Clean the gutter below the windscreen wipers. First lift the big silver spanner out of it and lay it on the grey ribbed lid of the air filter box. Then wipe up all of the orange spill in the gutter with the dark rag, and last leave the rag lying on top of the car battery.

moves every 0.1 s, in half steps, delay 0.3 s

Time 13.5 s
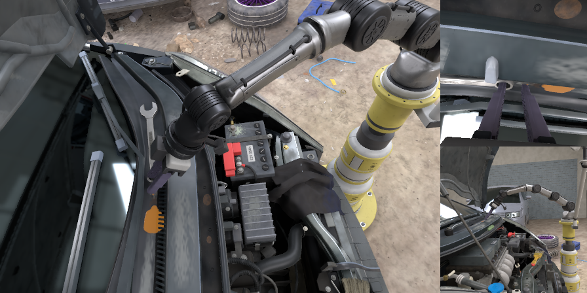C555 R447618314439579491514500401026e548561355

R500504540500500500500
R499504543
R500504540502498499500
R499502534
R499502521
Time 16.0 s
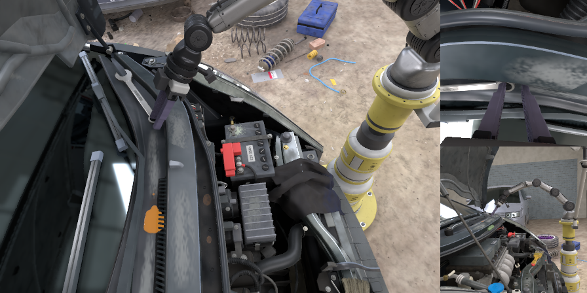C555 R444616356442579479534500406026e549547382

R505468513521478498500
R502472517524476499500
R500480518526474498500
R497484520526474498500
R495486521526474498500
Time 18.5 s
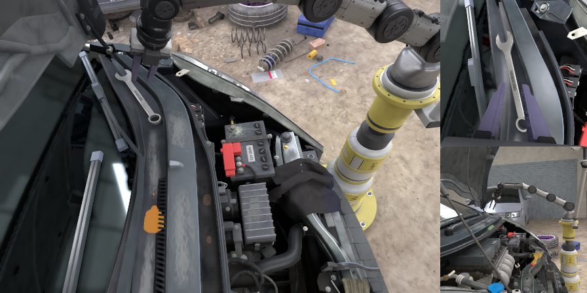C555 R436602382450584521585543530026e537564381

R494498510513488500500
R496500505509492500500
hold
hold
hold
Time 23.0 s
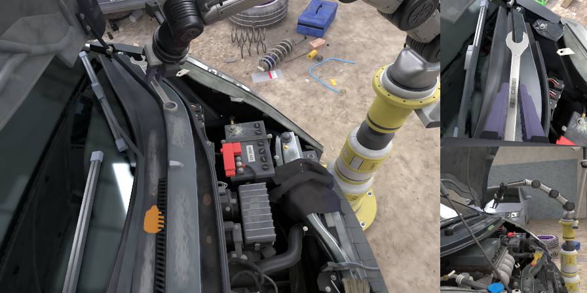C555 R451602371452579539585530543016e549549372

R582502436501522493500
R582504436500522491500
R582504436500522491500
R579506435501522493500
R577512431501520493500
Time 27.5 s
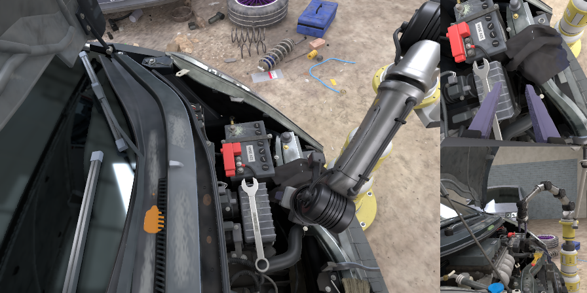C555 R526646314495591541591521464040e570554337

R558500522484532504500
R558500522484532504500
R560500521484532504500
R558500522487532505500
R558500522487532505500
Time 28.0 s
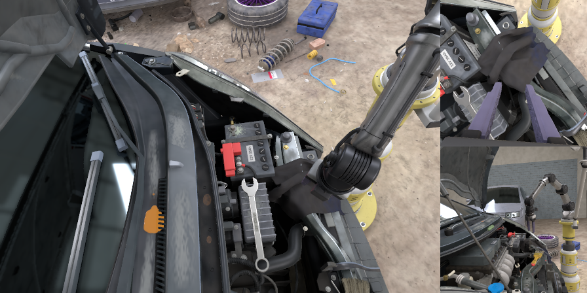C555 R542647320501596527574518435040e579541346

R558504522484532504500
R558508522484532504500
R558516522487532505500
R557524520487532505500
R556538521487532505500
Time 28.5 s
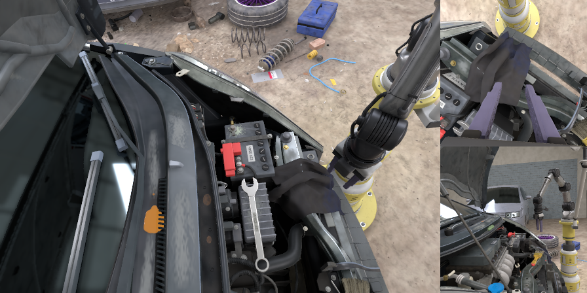C555 R559647326503599513550510414040e588532356

R555556524488532504500
R549574522492528502500
R538588517495524503500
R529598512498520501500
R524602512500516500500
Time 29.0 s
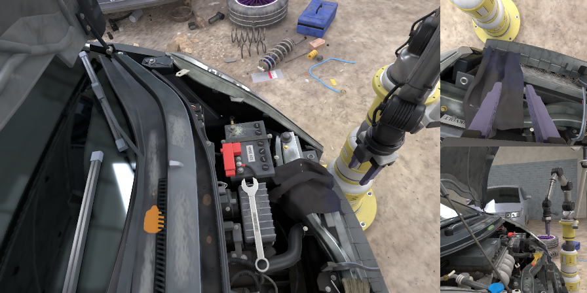C555 R573661332500600501522501403040e592533358

R518602509500512500500
R512602505498508501500
R506596504498506501500e477588464
R501586502e486582480
R498576501e484574481
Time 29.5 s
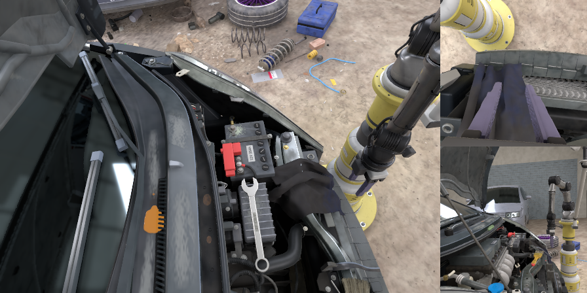C555 R580691335500600500508500400040e585553343

R498562501e480560474
R498546501e485544479
R497524499e491524491
hold
hold
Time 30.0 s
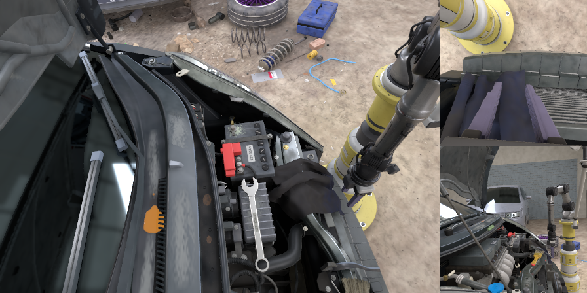C555 R579708335500600500507500400040e580572337

hold
hold
R500520500
R497540499
R497554499
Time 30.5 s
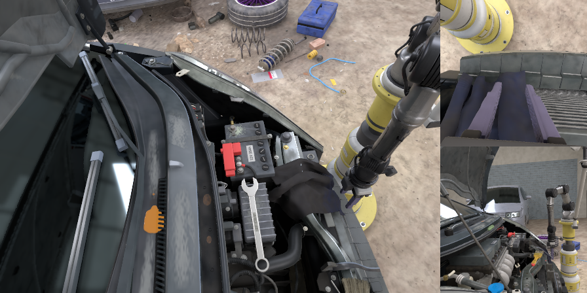C555 R579709335500600500507500400040e580573336

R496556500
R497548499
R497536499
R500526500
R500520500
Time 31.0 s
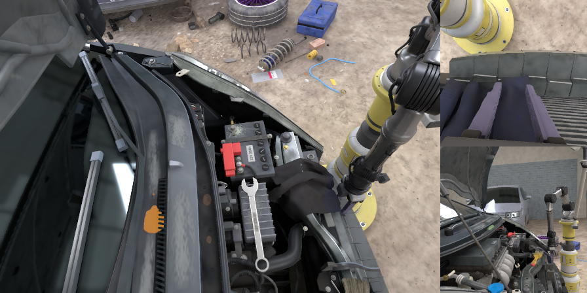C555 R578721335500600500507500400040e577586333

hold
hold
R500500500
hold
R500500500500500500490
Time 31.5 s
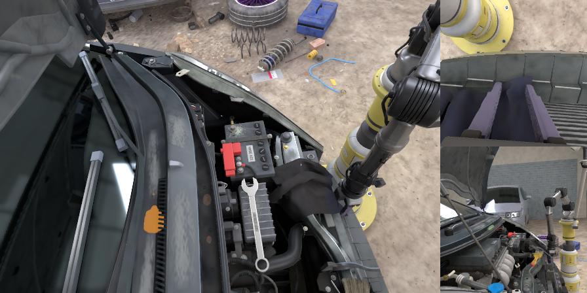C555 R578726335500600500507500400040e577590333

R500502500500500500490
R500504500500500500490
R500502500500500500490
R501504502502500499490
R501504502502500499490
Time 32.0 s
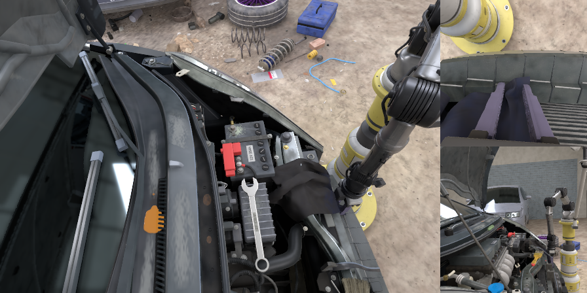C555 R578726334499600500507500400025e577590333

R501504502500500500492
R501504502500500500495
hold
hold
R502482504
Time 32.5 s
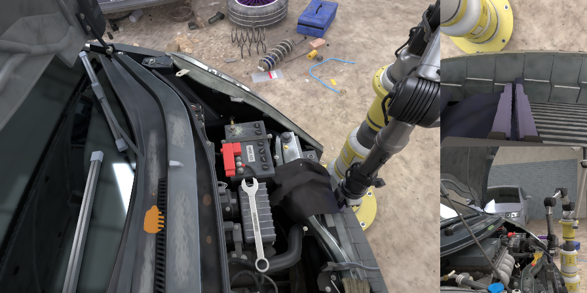C555 R578726334500600500507500400003e577590333

R504456503
R502428499
R502410499
R500402500500504500500e508402516
R498400501500510500500e503402510
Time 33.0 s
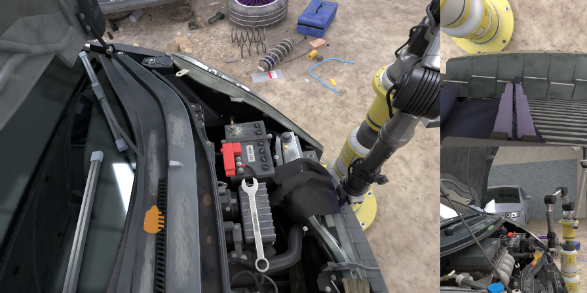C555 R578717335500600500507500400003e578581334

R495398503500518500500e506400521
R490396503501526497500e521400545
R488396504501534497500e530406563
R487398505500536500500e534412566
R487400505500536500500
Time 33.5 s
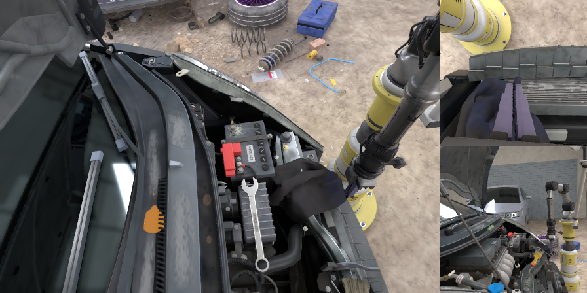C555 R577689335500600500494500400003e582554342

R486400503502538499500
R484402504502538499500
R481402503500536500500
R476406501500536500500
R469410500502538499500
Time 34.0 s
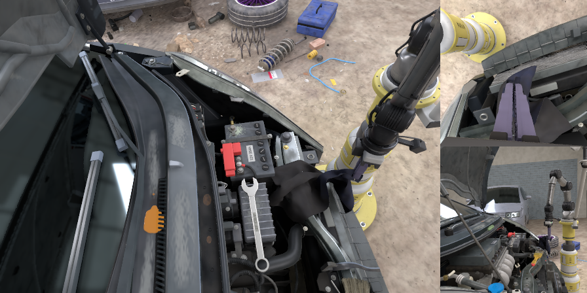C555 R573658336500600500457500410003e592532360

R462416499502538499500
R454420499500536500500
R447424498500536500500
R440428497500536500500
R436430497501536502500
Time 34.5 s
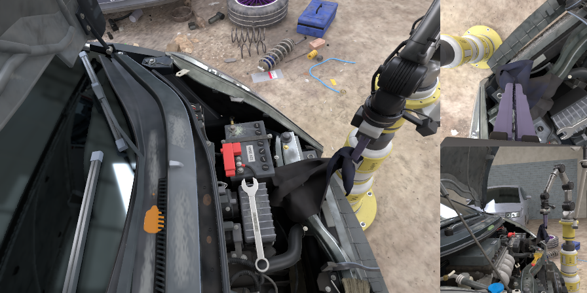C555 R564637336500600499431500428003e599521373

R433432496503538501500
R432434494500538500500
R432434494500536500500
R431438492498536501500
R428444492496536502500
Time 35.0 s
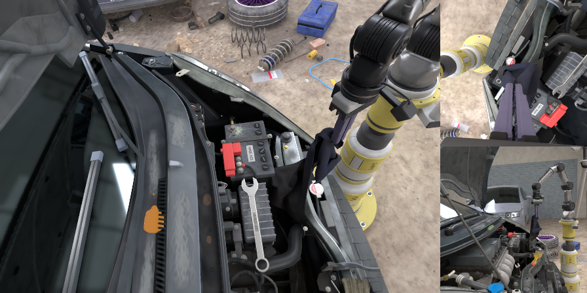C555 R547617335500600500410500457003e596519376

R427452490493536504500
R427458485490534507500
R427466484487532509500
R428474483485532510500
R427482481483530511500
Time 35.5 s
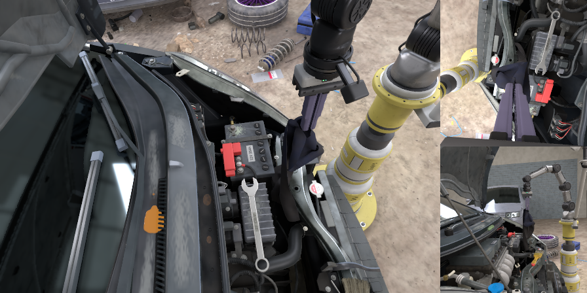C555 R527602332497600495401496489003e588521374

R429488480481530512500
R429490480480528513500
R429492480480528513500
R431494479478528514500
R431496479479528515500
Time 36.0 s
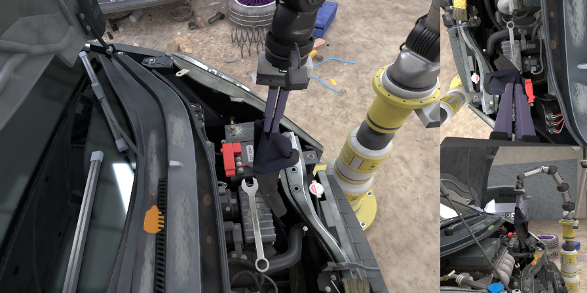C555 R508597327484597481403488520003e581524374

R430498477479526515500
R429504475478524514500
R428508474475524513500
R429514471473522514500
R429520467474520515500
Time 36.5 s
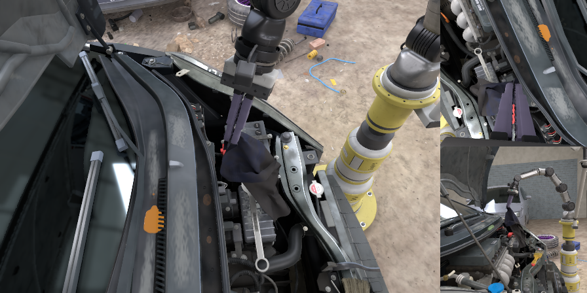C555 R486597320464587467414483549003e574528373

R430526464472518516500
R434528462471516515500
R438528466473514514500
R452524475479512511500
R467514483487508509500
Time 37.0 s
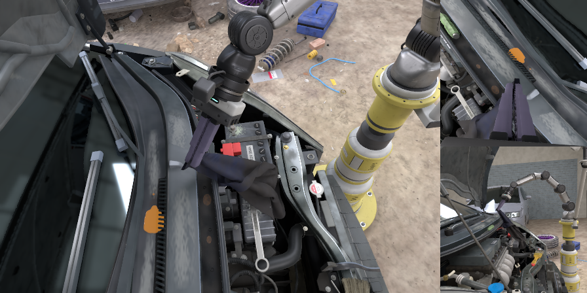C555 R469603312448573455425487565003e565536370

R482504491494504505500
hold
R500500500
hold
hold
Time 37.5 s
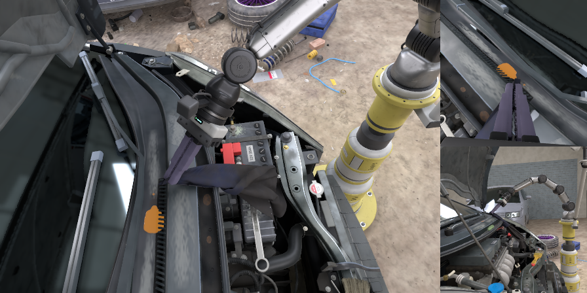C555 R461606308441564451430490571003e560542368

R485512501495502503497
R466524504488504506500
R454530507485504505500
R453528508485506505500
R455528505488506506500
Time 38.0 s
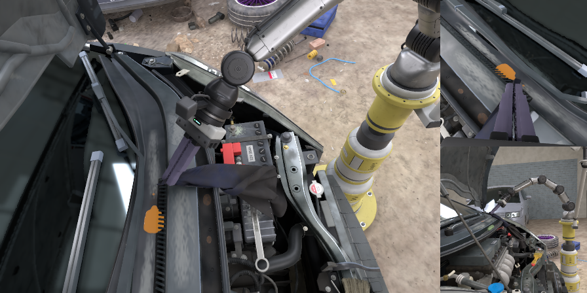C555 R458609308439561449432492573002e558545368

R459528503490504507500
R464528496
R470526490
R481518485
R492510479
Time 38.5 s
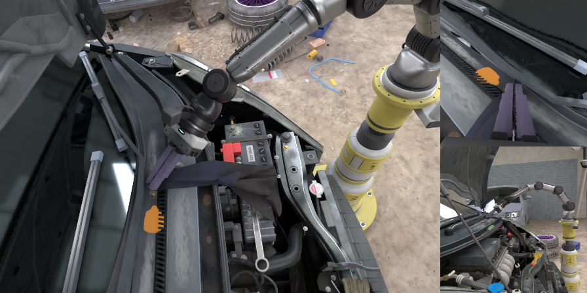C555 R447616309435553446434497575002e551557368

R498510474
R500510473
R502510472499500498500
R502510472
R502510472
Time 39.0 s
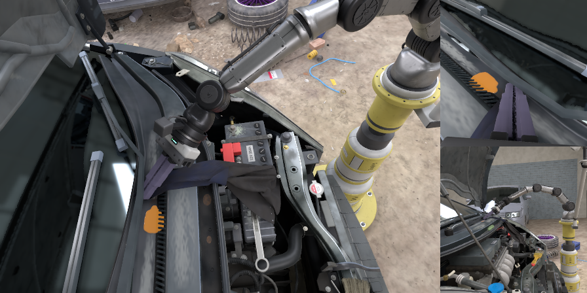C555 R444617305434552446435496575002e549560365

R502510472
R502510472
R502510472
R501510470
R502510470
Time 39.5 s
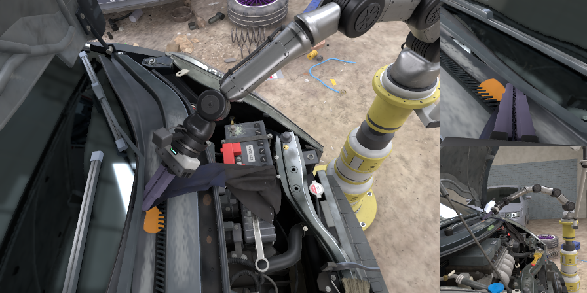C555 R445617299435553445434497575002e548561362

R501510470
R501510470
R501510470
R502510470
R501510470
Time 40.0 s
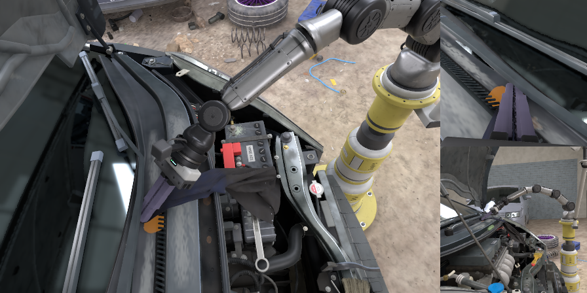C555 R445617292435553446435497576002e548562359

R501510470
R508510476
R515510481
R520510486
R521510492
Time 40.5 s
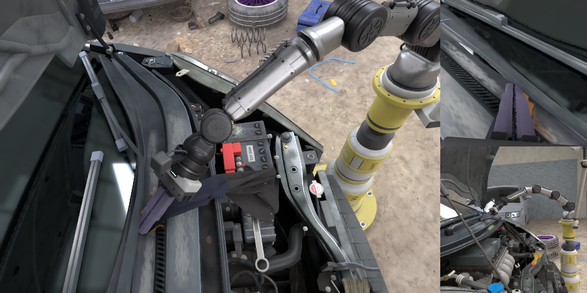C555 R446617287435553446435497576002e548563355

R517512503
R513512512
R506512517
R502512521
R500512522
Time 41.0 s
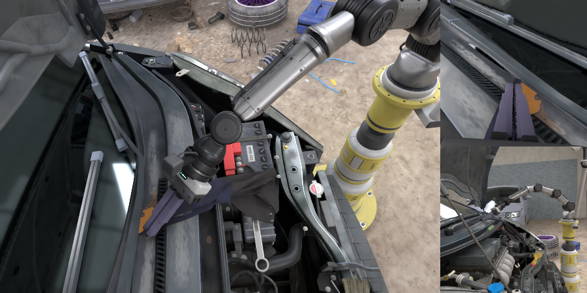C555 R451617288434552445435497576002e551560356

R500512522
R500512522
R500512522
R500512522
R500512522
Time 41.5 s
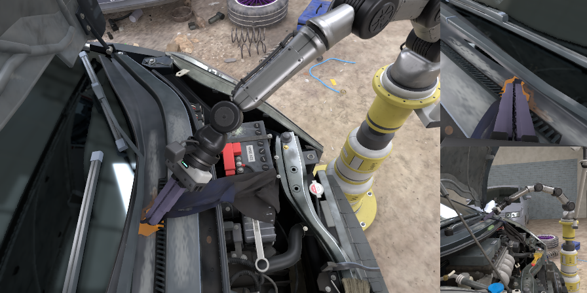C555 R450617294434552445434497576002e552559360

R501512524
R499512525
R499512525
R501512524
R501512524
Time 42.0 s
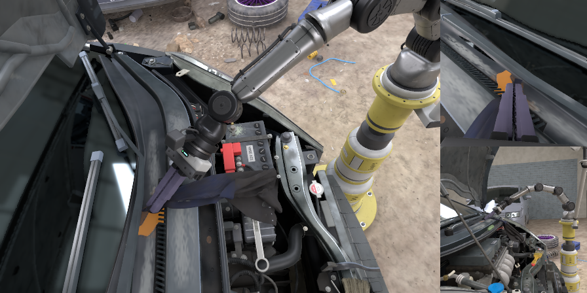C555 R450617300434552445435497576002e552559363

R501512524
R501512524
R501512524
R499512525
R494512528
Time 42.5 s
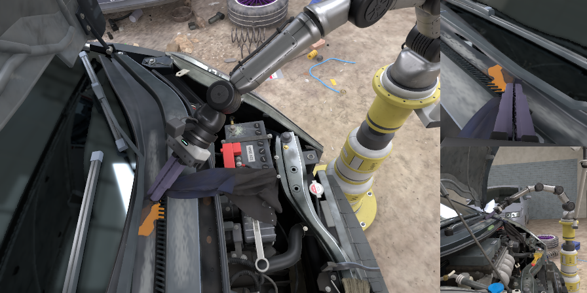C555 R449617306434552445435497576002e553558367

R488512529
R486510530
R490510521
hold
hold
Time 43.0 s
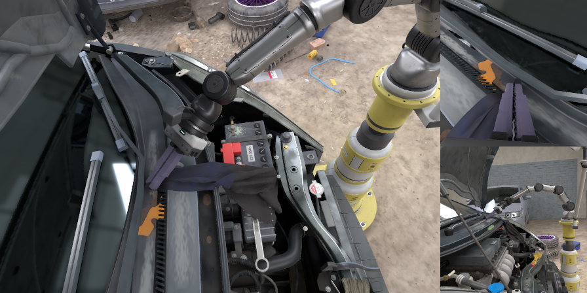C555 R447617314435552445434497575002e552559371

hold
R497510486
R494510470
R493510459
R493510456
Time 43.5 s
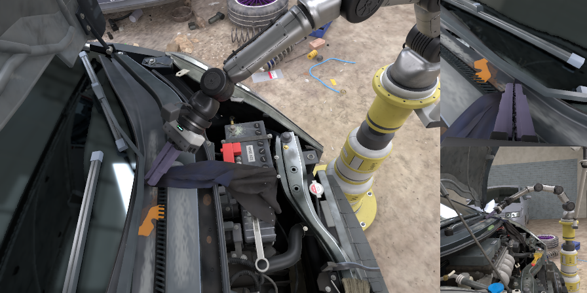C555 R446617313435552445434497575002e551559370

R494510458
R495510460
R498510465
R501510470
R503510471
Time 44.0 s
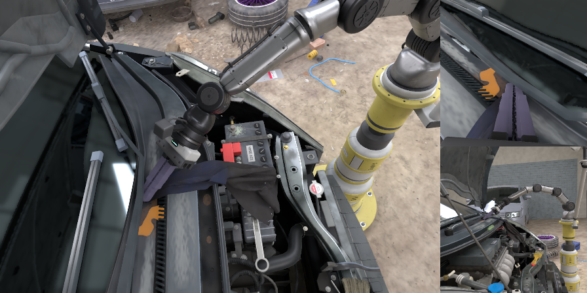C555 R444617302435552445435497576002e549561365

R503510471
R501510470
R501510470
R502510470
R502510468
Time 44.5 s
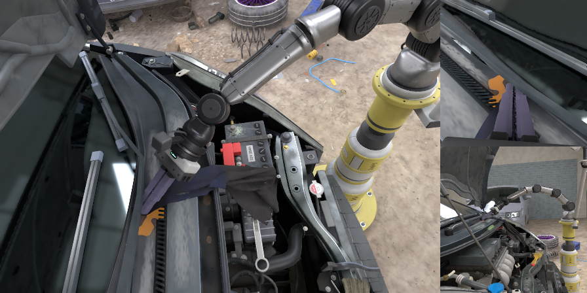C555 R445617297435553446435497576002e548561361

R501510470
R501510470
R501510470
R501510470
R503510471
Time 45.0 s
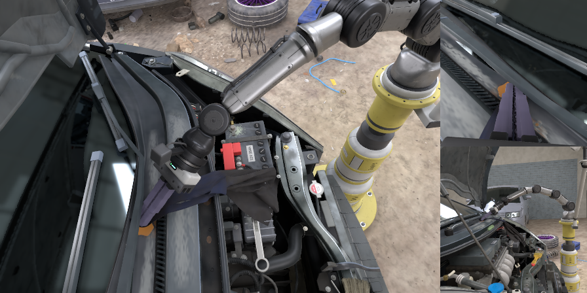C555 R445617290435553446434497575002e548563357

R507510474
R512510480
R519510488
R521510494
R521510501
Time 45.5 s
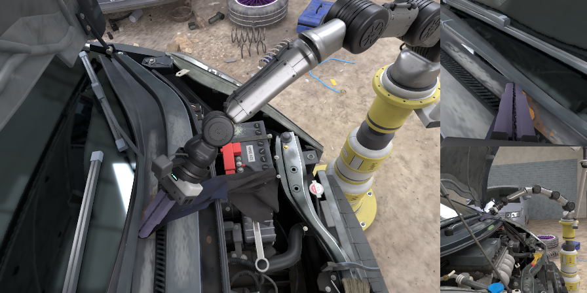C555 R447617286435553446435497576002e549563355

R513512509
R505512515
R501510520
R500510522
R500512522
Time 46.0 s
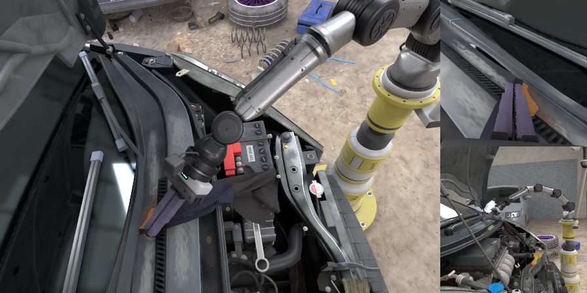C555 R451617288434552445435497576002e551560356

R500512522
R500512522
R501512524
R501512524
R500512522
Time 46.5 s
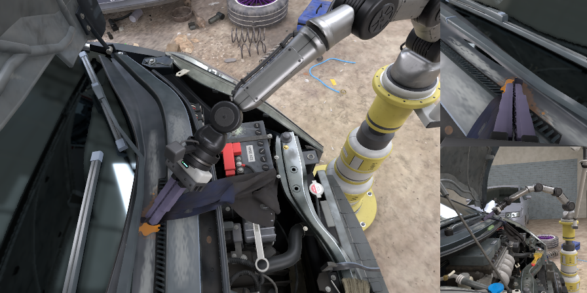C555 R450617294434552445435497576002e552559360

R500512522
R499512525
R496512522
R493512517
R485510510
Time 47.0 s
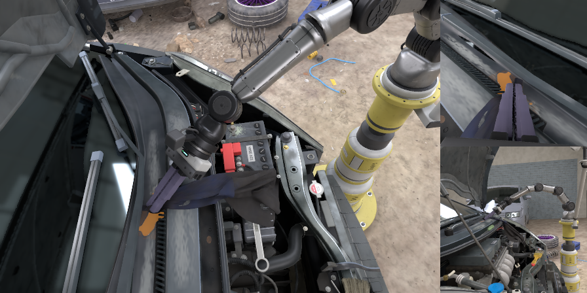C555 R450617300434552445435497576002e553559364

R479510504
R479510497
R482510491
R487510484
R495510478
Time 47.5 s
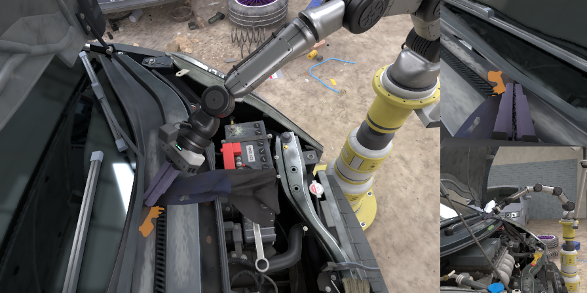C555 R446617302435552445434497575002e550560364

R500510473
R502510472
R502510472
R501510470
R501510470
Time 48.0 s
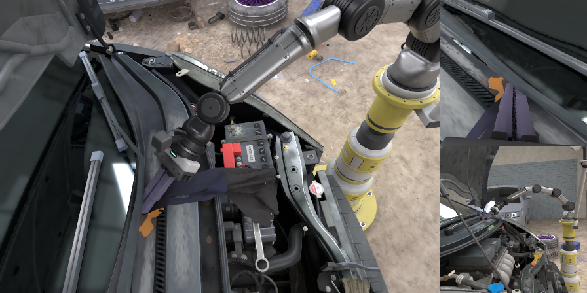C555 R445617297435553445435497576002e548562361

R502510472
R501510470
R501510470
R501510470
R501510470
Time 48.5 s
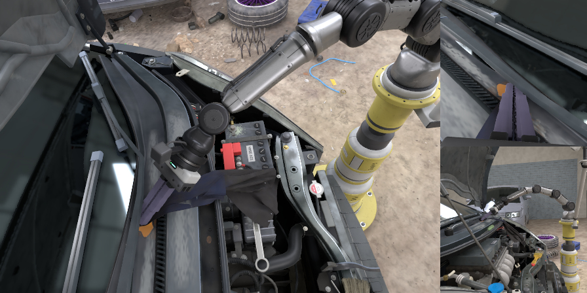C555 R445617291435553446435497576002e548563358

R506510472
R511510477
R516510483
R521510492
R521510498
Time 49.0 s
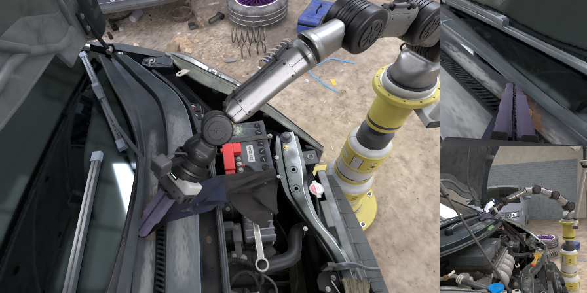C555 R447617286435553446435497576002e548563355

R518510504
R511512512
R505512518
R501510520
R500512522
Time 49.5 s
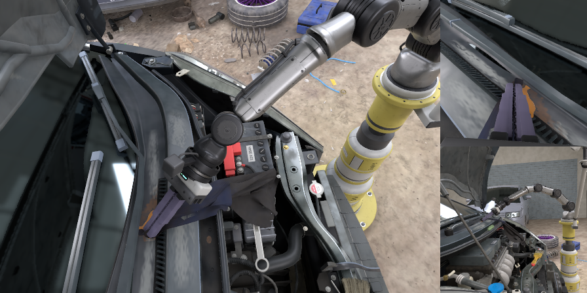C555 R451617287434552445435497576002e551560356

R500512522
R500512522
R498512523
R498512523
R501512524
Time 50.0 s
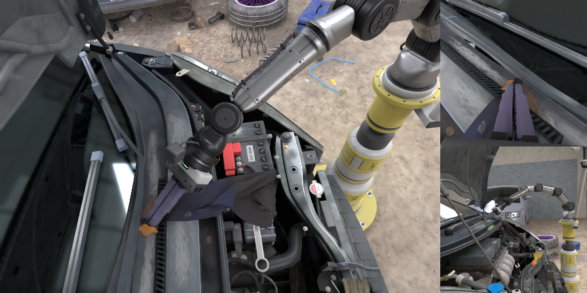C555 R450617294434552445435497576002e552560359

R501512524
R501512524
R499512525
R497512524
R493512526
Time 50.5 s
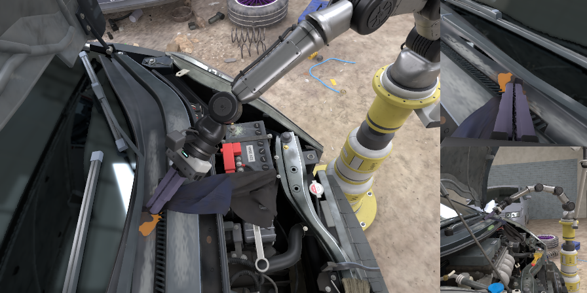C555 R450617299434552445435497576002e553559363

R488510529
R484510531
R489510519
hold
R499510503
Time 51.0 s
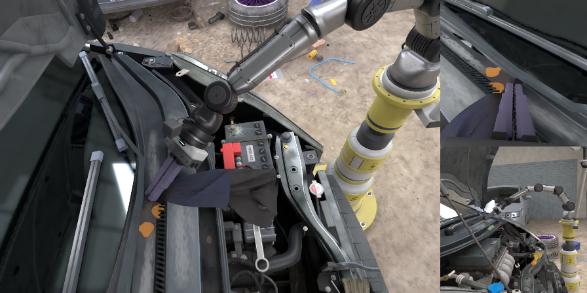C555 R447617306435552445434497575002e552560367

hold
hold
R489510492
R481510480
R487510475
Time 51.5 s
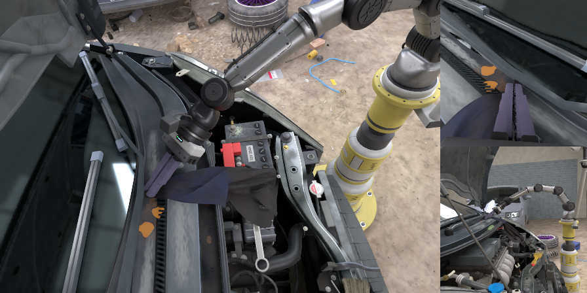C555 R446617307435552445434497575002e551560367

R496510475
R500510473
R500510473
R502510472
R502510472
